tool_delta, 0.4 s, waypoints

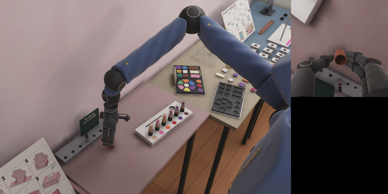R -113 1153 1001, -3 100 -3, -17 -4 -99, 34, tips 0 -28 177, 15 28 178, -15 28 178. Camera 1211, 3 66 75, 100 -4 0

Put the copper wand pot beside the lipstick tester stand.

R500500500500500500478t500506499i500495499m500493499
